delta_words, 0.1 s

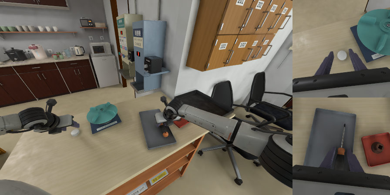R 100 506 437, -10 90 42, 98 0 22, 43. L -443 465 380, -19 83 53, 94 0 34, 56. Base. Camera 531, 0 56 83, 100 0 0

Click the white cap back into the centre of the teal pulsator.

R up 16 near 1 tipaway 0 L down 17 away 1 B500500500
